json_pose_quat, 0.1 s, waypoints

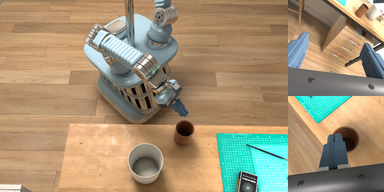R 634 -332 171, 70 16 -69, 22 -97 0, 0. L 344 285 203, 66 -67 -33, -56 -74 38, 94. Camera 871 -760 1043, -38 37 -85, 70 72 0
{"right": {"position": [0.634, -0.332, 0.171], "rotation": [0.045, -0.914, -0.103, -0.389], "gripper": 0.000}, "left": {"position": [0.344, 0.285, 0.203], "rotation": [0.326, 0.802, -0.153, 0.476], "gripper": 0.094}}

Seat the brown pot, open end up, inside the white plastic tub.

{"right": {"position": [0.655, -0.310, 0.121], "rotation": [0.029, -0.933, -0.074, -0.350], "gripper": 0.042}, "left": {"position": [0.344, 0.284, 0.203]}}
